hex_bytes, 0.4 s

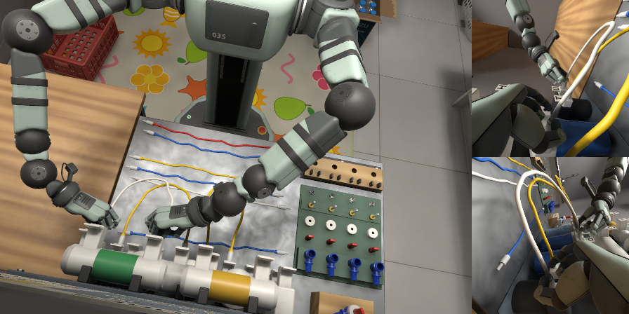R -239 861 168, 15 85 -50, 95 -26 -16, 9, tips 15 24 90, 15 54 91, 5 37 62, -9 34 55. L -93 791 143, -30 85 -43, 95 25 -16, 9, tips 14 -25 90, 15 -55 92, 5 -37 62, -8 -34 55. Base. Camera 956, 9 91 40, 100 -10 0

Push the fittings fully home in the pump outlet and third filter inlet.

7FC80A80B8037E1817E687FF80E8007F77F38008008008008008008007FB80B805800800800E9780C7F480D800819801800800800800800800800800800
